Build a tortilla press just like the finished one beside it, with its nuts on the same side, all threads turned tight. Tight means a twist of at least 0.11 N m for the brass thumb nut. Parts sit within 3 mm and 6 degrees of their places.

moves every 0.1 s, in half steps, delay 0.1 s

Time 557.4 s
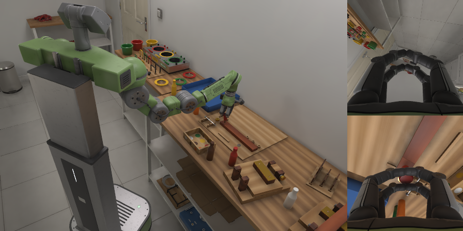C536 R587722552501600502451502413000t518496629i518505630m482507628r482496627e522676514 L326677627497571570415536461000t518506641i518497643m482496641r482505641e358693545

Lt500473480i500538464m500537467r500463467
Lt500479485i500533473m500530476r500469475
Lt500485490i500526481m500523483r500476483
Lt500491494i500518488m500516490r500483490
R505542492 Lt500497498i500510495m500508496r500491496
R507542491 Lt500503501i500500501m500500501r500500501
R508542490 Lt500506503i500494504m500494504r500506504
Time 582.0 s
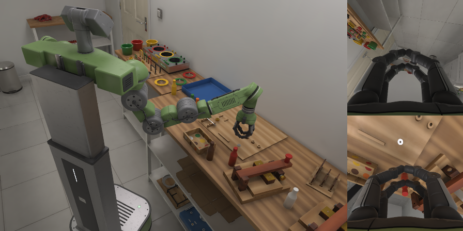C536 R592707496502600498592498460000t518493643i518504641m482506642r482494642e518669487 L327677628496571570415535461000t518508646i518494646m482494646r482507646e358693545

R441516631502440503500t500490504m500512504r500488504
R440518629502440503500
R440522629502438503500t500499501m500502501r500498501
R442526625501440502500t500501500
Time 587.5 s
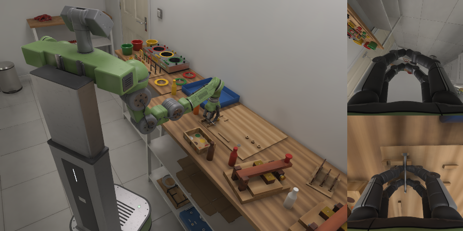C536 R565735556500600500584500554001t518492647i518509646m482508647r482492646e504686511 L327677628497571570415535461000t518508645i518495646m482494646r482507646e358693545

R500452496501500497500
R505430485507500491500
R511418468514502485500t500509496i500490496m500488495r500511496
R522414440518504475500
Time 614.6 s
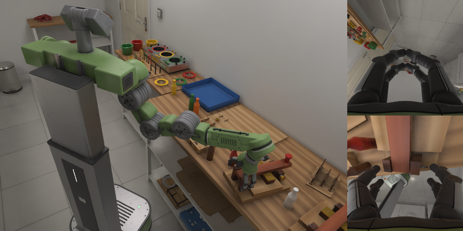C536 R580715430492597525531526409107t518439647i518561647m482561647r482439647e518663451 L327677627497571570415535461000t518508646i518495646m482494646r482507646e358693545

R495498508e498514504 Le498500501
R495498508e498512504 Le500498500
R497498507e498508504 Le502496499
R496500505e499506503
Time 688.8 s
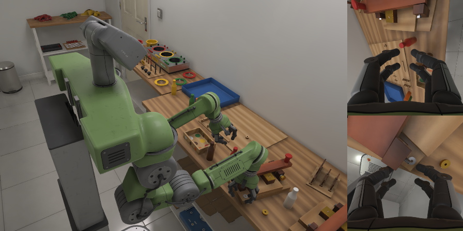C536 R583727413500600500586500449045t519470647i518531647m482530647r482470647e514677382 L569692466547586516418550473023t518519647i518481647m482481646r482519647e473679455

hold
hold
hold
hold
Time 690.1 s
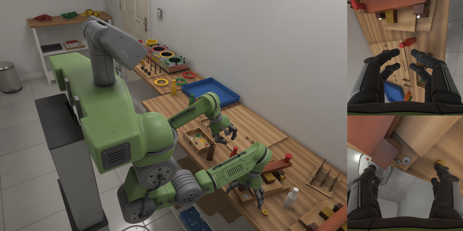C536 R585727412500600500586500450126t519426647i518573647m482573647r482427647e514677382 L569692466547586516418550473023t518519647i518481647m482481646r482519647e473679455

hold
hold
R500500500t500509500i500494500m500495499r500505499
Rt500513500i500489500m500489499r500511499
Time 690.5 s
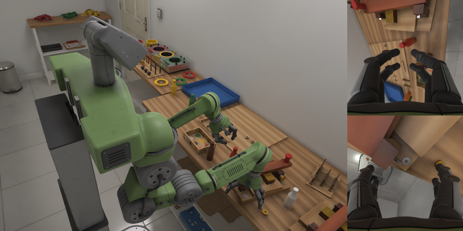C536 R585727412500600500586500450123t519431647i518570647m482570647r482430647e515677382 L569692466547586516418550473023t518519647i518481647m482481646r482519647e473679455

R501502502t500512500i500489500m500489500r500511500e507512503 Le501498502
Rt500508500i500489500m500489500r500511500e507516503 Le500496500
R499502503t500506500i500489500m500488500r500511500
R501500502t500505500i500489500m500489500r500511500
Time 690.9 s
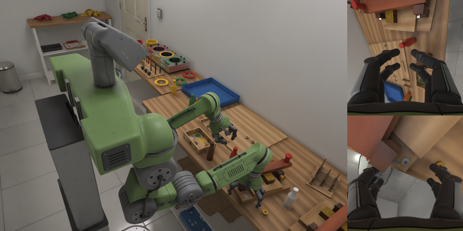C536 R585728412500600500586500450100t519442647i518558647m482557647r482443647e515679382 L569692466548586516418550473023t518519647i518481647m482481646r482519647e473678455

R501502502500498500500t500505500i500489500m500489500r500511500
Rt500506500i500489499m500488497r500511498
R499502503t500507500i500489494m500488493r500511494
Rt500508500i500488489m500488488r500512489
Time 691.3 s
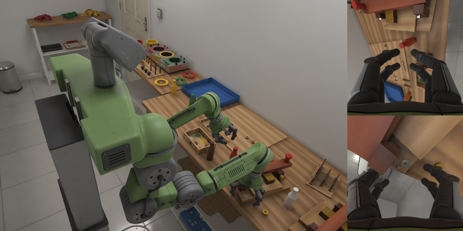C536 R586729413500600500587500450075t519450647i518541644m482540642r482459643e516680382 L569692466547586516418550473023t518519647i518481647m482481646r482519647e473678455

R500500500t500509498i500488486m500488487r500512486
Rt500509494i500489489m500489490r500511489
Rt500509491i500490494m500490495r500510494
Rt500509488i500492498m500493499r500508499
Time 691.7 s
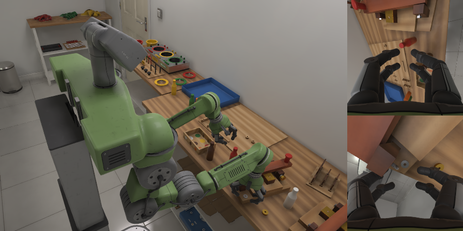C536 R586729413500600500587500450052t519461641i518529631m482528631r482471631e516680382 L569692466547586516418550473023t518519647i518481647m482481646r482519647e473678455

Rt500511490m500495500r500505500
Rt500509493r500503500
Rt500508497
Rt500498501i500495498m500496498r500505498
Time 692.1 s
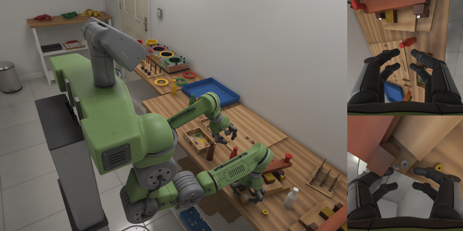C536 R586729413500600500587500450035t519473631i518524631m482523631r482476631e516680382 L569692466547586516418550473023t518519647i518481647m482481646r482519647e473678455

Rt500509495i500483491m500483491r500517491
Rt500502499i500498499m500498499r500502499
Rt500504499i500505502m500505502r500495502
Rt500499502
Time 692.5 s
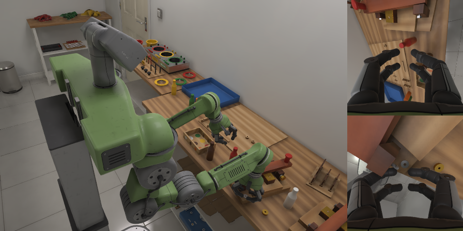C536 R586729413500600500587500450027t519477630i518520629m482519629r482480629e516680382 L569692466547586516418550473023t518519647i518481647m482481646r482519647e473678455

hold
hold
hold
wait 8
R498516501 Le494490501
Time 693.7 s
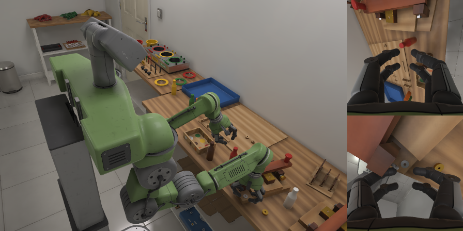C536 R586729413500600500587500450030t519477631i518523630m482523630r482477630e516680382 L569692466548586516418550473023t518519647i518481647m482481646r482519647e473678455

R498532501
R497536499
R497528499
R497514499 L497498499
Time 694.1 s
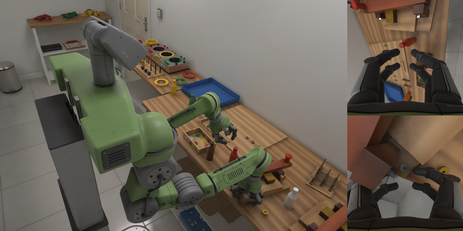C536 R586736413500600500587500450030t519477631i518523630m482523630r482477630e516683382 L569692466547586517418550473023t518519647i518481647m482481646r482519647e472677455

hold
hold
Rt500504500i500498500m500498500r500502500
Rt500506500i500495500m500496500r500505500
Rm500496500
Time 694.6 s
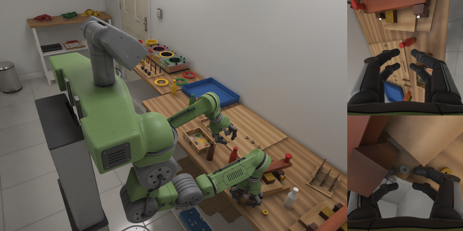C536 R586736413500600500587500450028t519479631i518522630m482522630r482478630e516683382 L569692466547586516418550473023t518519647i518481647m482481646r482519647e472677455

Rt500504500i500495500m500496500r500505500
Ri500495500m500496500r500505500
Rt500502500i500495500m500496500r500505500
Rt500502500i500495500m500496500r500505500
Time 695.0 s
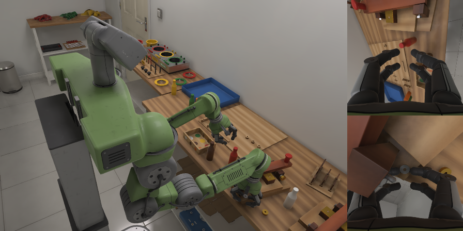C536 R586736413500600500587500450016t519484631i518516630m482517630r482484630e516683382 L569692466547586516418550473023t518519647i518481647m482481646r482519647e472677455

Rt500503500i500495500m500496500r500505500
Rt500499500i500501500m500496500r500505500
Rm500496500r500505500
Ri500501499m500496500r500505500
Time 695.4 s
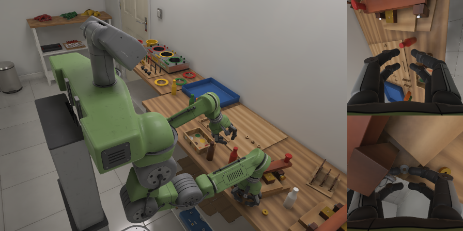C536 R586736413500600500587500450015t519484631i518514631m482513630r482490630e516683382 L569692466548586516418550473023t518519647i518481647m482481646r482519647e472677455

Rm500496501r500505501
R498498501m500496500r500504500
Rm500495500
Rt500503499i500499500m500499499r500502499
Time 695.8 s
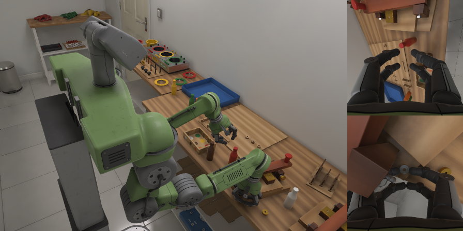C536 R586736413500600500587500450015t519484630i518515630m482508631r482495631e516683382 L569692466547586516418550473023t518519647i518481647m482481646r482519647e472677455

Rt500505498i500495498m500496497r500505497
Rt500506500i500495500m500496499r500502499
Rt500502500i500499500m500498500
Rt500504498i500495497m500495497r500505497
Ri500494496
Rt500505497i500493496m500494496r500507496
hold
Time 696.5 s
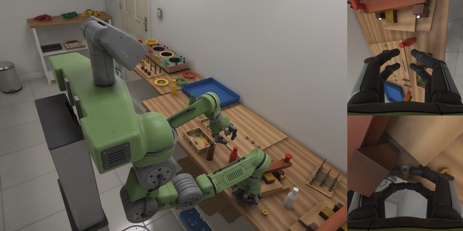C536 R586736413500600500587500450014t519486631i518515631m482507630r482495630e516683382 L569692466547586516418550473023t518519647i518481647m482481646r482519647e472677455

Ri500493497
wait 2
R497492499e500488500 Le495490503
R497484499
R496476498
R494474494
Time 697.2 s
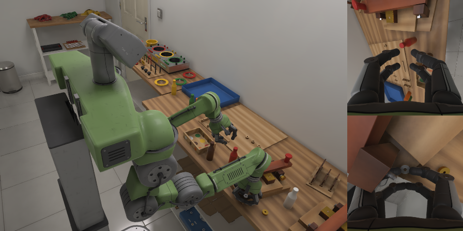C536 R586734413500600500587500450014t519486631i518515631m482507630r482495630e516680382 L569692466547586516418550473023t518519647i518481647m482481646r482519647e471676455

R496468493
R493472492
R494482494e500502500 Le503498501
hold
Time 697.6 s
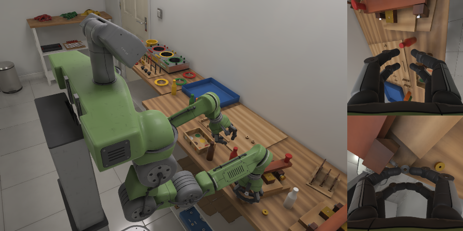C536 R585728411500600500587500450014t519486631i518516631m482507630r482495630e515679381 L569692466548586516418550473023t518519647i518481647m482481646r482519647e471676455

hold
hold
hold
R501496497500480500500 Lt500499500i500501500r500499500
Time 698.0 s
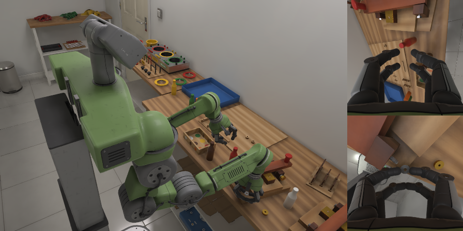C536 R585728411500600500587500450014t519486631i518516631m482507630r482495630e515679382 L569692466547586516418550473023t518519647i518481647m482481646r482519647e471676455

R503492493500460500500
R505490492500444500500
R507490491500436500500
R508488490500432500500
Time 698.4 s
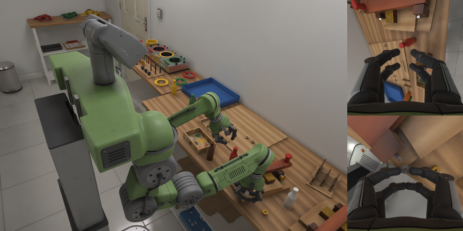C536 R586727410500600500598500480014t519486631i518516631m482507630r482495630e517680382 L569692466547586516418550473021t518518647i518482646m482481646r482518647e471676455

R508488490500430500500
R508488490500430500500
R508488493500432500500
R508488493500432500500
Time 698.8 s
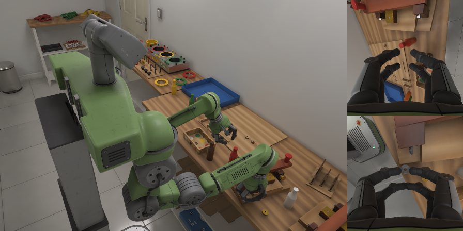C536 R589725407499600500593500537014t519486631i518516631m482507630r482495630e519681382 L569692466547586516418550473021t518518647i518482646m482481646r482518647e471676455

R508488493500430500500
R509486495499430498500
R507488496499430498500e510494501
R507488496500430500500e508488502
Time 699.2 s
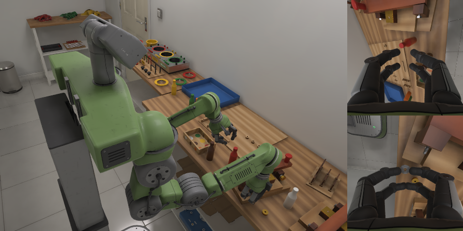C536 R591722406500600500562500578014t519486631i518516631m482507630r482495630e521681382 L569692466547586516418550473021t518518647i518482646m482481646r482518647e471675455

R505488497500430500500e509486499 Le505504501
R506488499502432499500e508490502
R506488499504432500500e509492499
R504488500512432500500e510494494
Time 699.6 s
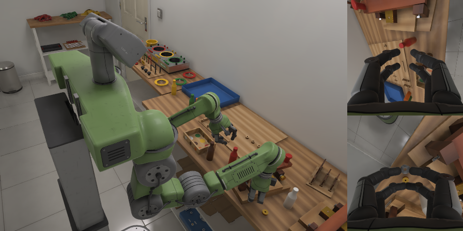C536 R593720406500600501522499597014t519486631i518516631m482507630r482495630e523678382 L569692466548586516418550473021t518518647i518482646m482481646r482518647e471676455

R503490498522436501500e511494487
R503488498529438501500
R503488498532438499500 L496500498
R503490498535438496500 L499514487499500498500
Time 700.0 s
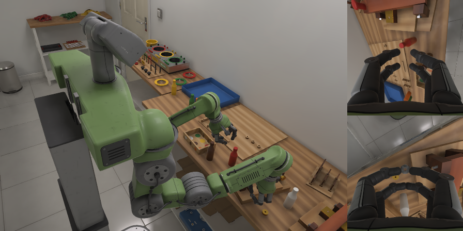C536 R594718406495598517475483595014t519486631i518516631m482507630r482495630e525678378 L569692466548586516418550473021t518518647i518482646m482481646r482518647e471676455

R502492499534440491500 L501528471501500497500
R501492502535442488500 L503538461501500497500
R501492502536442486500e514502480 L500542458500500496500
R499492503536444483500e509500483 L500546458501500495500
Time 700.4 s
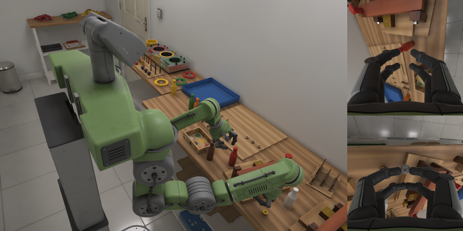C536 R595717407489592538436464568014t519486631i518516631m482507630r482495630e528679374 L570699460549586517419552473021t518518647i518482646m482481646r482518647e469680452

R498492504538446477500e510508482 L503546459501500495500e493516492
R496492505538448475500e506506490 L506540464e496520489
R496494505540448474500 L509536472
R497494507541452471500 L513528483501500497500
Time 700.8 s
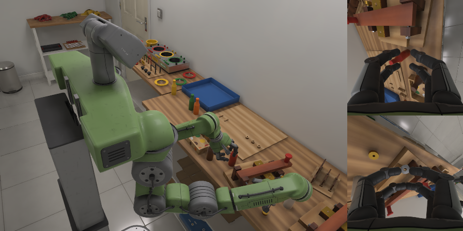C536 R595715408484580557411464526014t519486631i518516631m482507630r482495630e529680371 L571708451551584517420554473021t518518647i518482646m482481646r482518647e468684450

R497494507541454467500 L515522491
R493496509541456464500 L509512495
R492496510543458463500
R490496511542462461500
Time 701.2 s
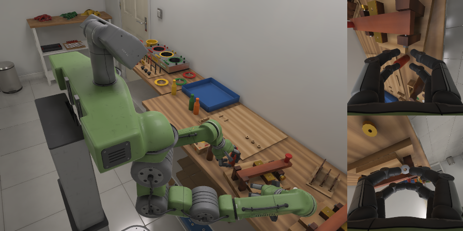C536 R594714410479564574402486485014t519486631i518516631m482507630r482495630e531684368 L574713449552584518421555474021t518518647i518482646m482481646r482518647e469685449

R490496511543466458500
R488498512544468457500
R485500514545472459500
R480500521551482472500 L498500501
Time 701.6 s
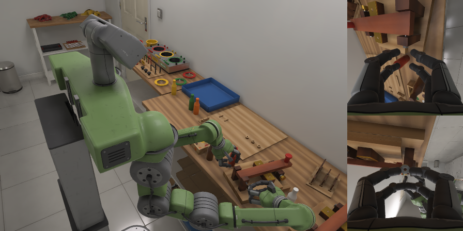C536 R592713413475542587412528461014t519486631i518516631m482507630r482495630e531689366 L574712449552584518421555474021t518518647i518482646m482481646r482518647e469685449

R476500526557492490500
R475502524548496502500
R479502519534500506500
R487500513517500506500
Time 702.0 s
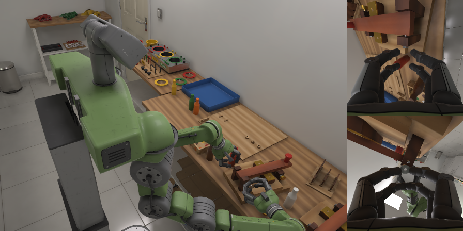C536 R588713418473512595415543470014t519486631i518516631m482507630r482495630e529694366 L574713449552584518421555474021t518518647i518482646m482481646r482518647e469685449

R493500504507500503500
hold
R497498499
hold
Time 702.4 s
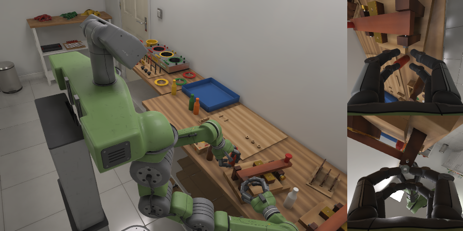C536 R587713419473509596414542472014t519486631i518516631m482507630r482495630e528695366 L574713449552584518421555474021t518518647i518482646m482481646r482518647e469685449

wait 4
R497498502
R495498503
Rt500504498i501492496
hold
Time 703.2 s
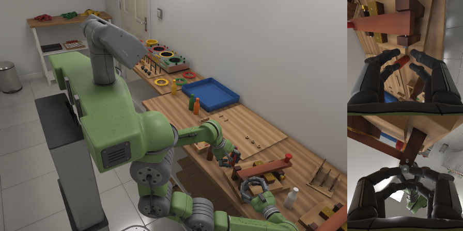C536 R587713419473509596414542471014t519486631i518515631m482507630r482495630e528695367 L574713449552584518421555474021t518518647i518482646m482481646r482518647e469685449

hold
L505510504498502504500
L511520507497502507500
L513522506
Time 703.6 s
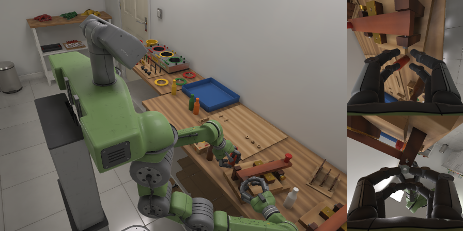C536 R587713419473509596414542471014t519485631i518515631m482507630r482495630e528695367 L575715450550585516419552474021t518518647i518482646m482481646r482518647e471685450

L509516504498500501500
L507514503498500501500
L505512501
L502508499
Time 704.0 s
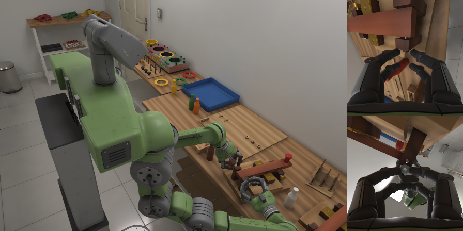C536 R587713419473509596414542471014t519485631i518515631m482507630r482495630e528695367 L578719451549586515418551473021t518518647i518482646m482481646r482518647e473685450

L500502496
hold
hold
Lt500497500i500502500m500502500r500497500
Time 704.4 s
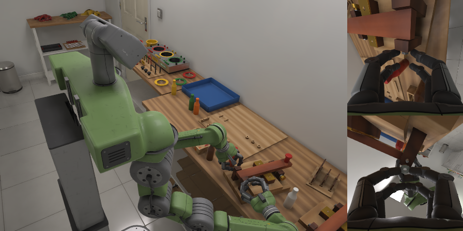C536 R587713419473509596414542471014t519485631i518515631m482507630r482495630e528695367 L578719450549586515418551473020t518518647i518482646m482481646r482518647e473685450

Lt500495500i500505500m500504500r500495500
Lt500495500m500504500r500495500
Lt500495500i500505500m500504500r500495500
Lt500495500i500505500m500505500r500495500
Lt500500499i500500499r500495500
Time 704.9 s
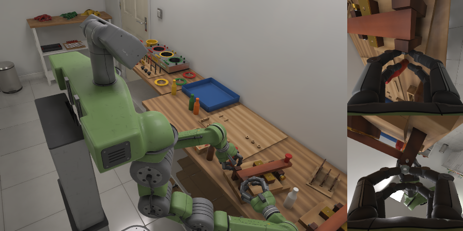C536 R587713419473509596414542471014t519485631i518515631m482507630r482495630e528695367 L578719450549586515418551473011t518513647i518486647m482486646r482512647e473685450

Lt500501499i500500499m500505500r500494499
Lm500505500r500494499
Lm500505500r500495500
Lm500505500
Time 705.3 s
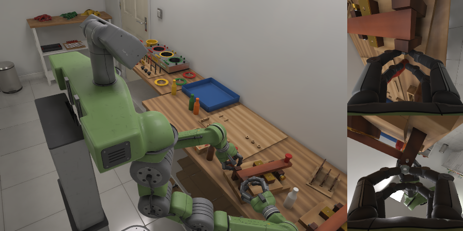C536 R587713419473509596414542471014t519485631i518515631m482507630r482495630e528695367 L578719450549586515418551473013t518514646i518485646m482491647r482506646e473685450

Lt500498500i500503499m500504499r500497499
Lt500491496i500513495m500513493r500488493
Lt500485493i500521490m500521488r500479487
Lt500484492i500523489m500523486r500477486
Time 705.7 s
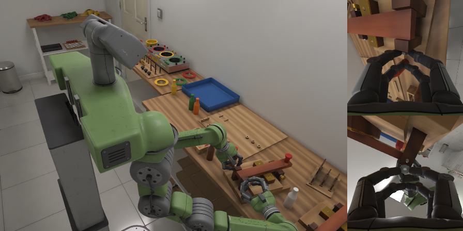C536 R587713419473509596414542471014t519485631i518515631m482507630r482495630e528695367 L578719450549586515418551473009t518512646i518487646m482493646r482505646e473685450

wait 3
Lt500485493
hold
hold
R497508507495496499500
R497518511491494496500
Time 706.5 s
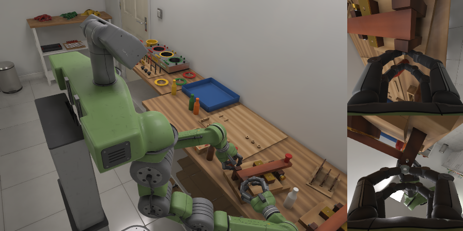C536 R587713419472509596414542471014t519485631i518515631m482507630r482495630e529695367 L578719450549586515418551473008t518512645i518488645m482494646r482504646e473685450

R497516511
R496508509
R495500508
R494498506
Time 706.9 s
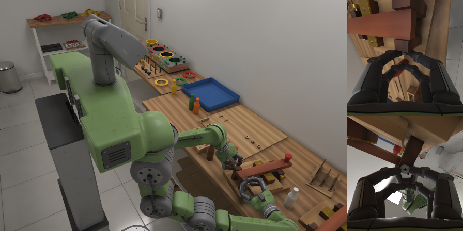C536 R587716421470513595415542467014t519485631i518515631m482507630r482495630e529695368 L578719450549586515418551473008t518512645i518488645m482494646r482504646e473685450

hold
R497502502i501493497
R498502504i501493497
R496502505i501493497
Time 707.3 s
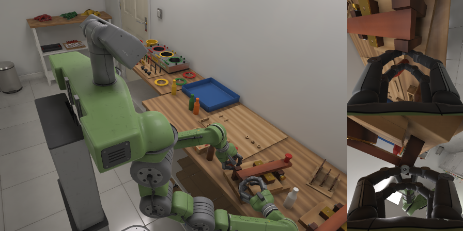C536 R586716422470513595415542468014t519485631i518515631m482507630r482495630e529695368 L578719450549586515418551473008t518512645i518488645m482494646r482504646e473685450

R496500505i501493496
R496498505i501493496
R494496506i501493496
R495496508i501493497
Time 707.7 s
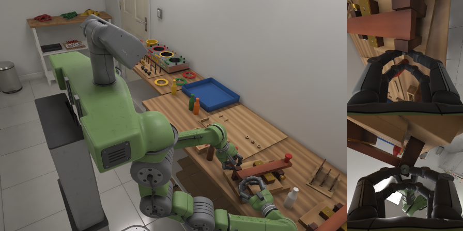C536 R586717423470513595415542467014t519485631i518515631m482507630r482495630e529696368 L578719450549586515418551473008t518512645i518488645m482494646r482504646e473685450

R496498505i501493497
Ri501493497
Ri501493496
Ri501493496
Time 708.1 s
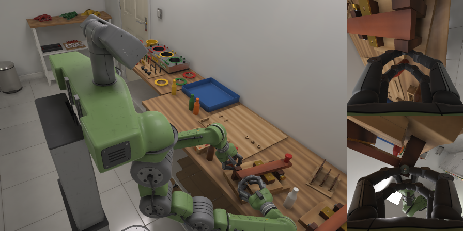C536 R586717424470513595415542467014t519485631i518515631m482507630r482495630e528696368 L578719450549586515418551473008t518512645i518488645m482494646r482504646e473685450

Ri501495498m500496498r500505498
Rt500501499i500498499m500498499r500502499
Rt500499500i500501500m500501500r500499500
Rt500498500m500501500
